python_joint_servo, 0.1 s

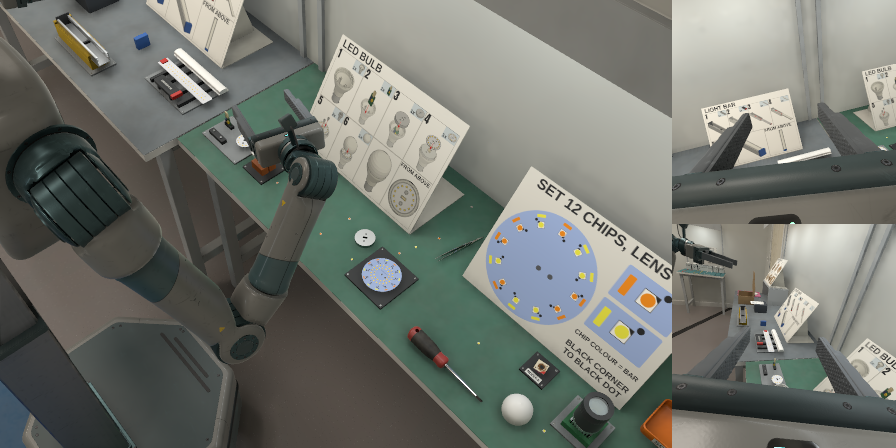R joints 13 14 5 130 -95 83 -34, 501 -80 357, 29 94 -16, 96 -29 0, 100. L joints -2 21 71 138 -100 88 -23, 411 524 402, 97 -14 -18, -15 -99 -4, 100. Torso joints 791. Base. Camera -62 -925 1277, 41 45 -79, 74 -67 0
right.servo_j([0.233, 0.245, 0.092, 2.264, -1.659, 1.443, -0.589])
right.gripper.move(0.100)
left.servo_j([-0.034, 0.359, 1.240, 2.411, -1.738, 1.540, -0.409])
left.gripper.move(0.100)
torso.move(0.791)
base.move(0.000, 0.000, 0.000)

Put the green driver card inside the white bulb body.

right.servo_j([0.243, 0.325, 0.081, 2.217, -1.744, 1.511, -0.494])
left.servo_j([-0.024, 0.419, 1.041, 2.415, -1.904, 1.615, -0.282])
